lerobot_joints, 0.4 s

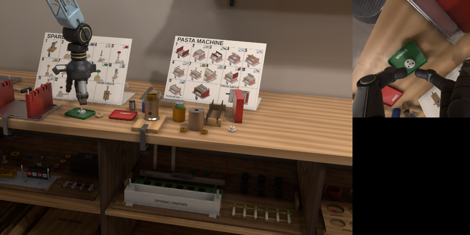R joints 8 38 -5 111 9 29 -56, 673 -124 52, 4 2 -100, 81 59 4, 16, tips 0 -21 157, 30 124 157, 0 18 160, -30 123 159. Torso joints 557. Camera -794 -851 600, 91 21 -35, 23 -97 3
{"j1.pos": 8.1, "j2.pos": 38.4, "j3.pos": -5.0, "j4.pos": 110.8, "j5.pos": 9.3, "j6.pos": 29.3, "j7.pos": -56.1, "grip.pos": 11, "thumb_x.pos": 0.0, "thumb_y.pos": -21.2, "thumb_z.pos": 157.5, "index_x.pos": 30.3, "index_y.pos": 124.3, "index_z.pos": 157.4, "middle_x.pos": 0.0, "middle_y.pos": 18.4, "middle_z.pos": 160.0, "ring_x.pos": -30.3, "ring_y.pos": 122.8, "ring_z.pos": 158.7, "t1.pos": 557.4}

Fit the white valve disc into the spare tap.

{"j1.pos": 8.8, "j2.pos": 41.3, "j3.pos": -4.2, "j4.pos": 111.0, "j5.pos": 9.6, "j6.pos": 26.2, "j7.pos": -56.4, "grip.pos": 11, "thumb_x.pos": 0.0, "thumb_y.pos": -21.0, "thumb_z.pos": 157.5, "index_x.pos": 30.3, "index_y.pos": 124.7, "index_z.pos": 157.2, "middle_x.pos": 0.0, "middle_y.pos": 17.9, "middle_z.pos": 159.9, "ring_x.pos": -30.3, "ring_y.pos": 125.3, "ring_z.pos": 156.3, "t1.pos": 557.5}
